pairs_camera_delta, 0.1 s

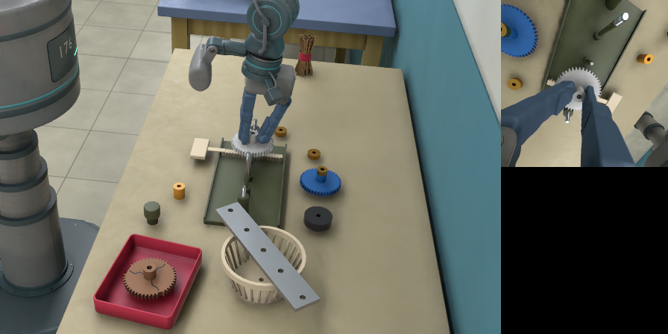R -5 -59 1232, -17 79 59, -98 -12 -12, 18. Camera 771, 5 -80 -60

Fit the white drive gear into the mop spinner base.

position x=-1 y=+18 z=+12 rotation rx=+0.0 ry=+0.1 rz=-0.1 grip=-17
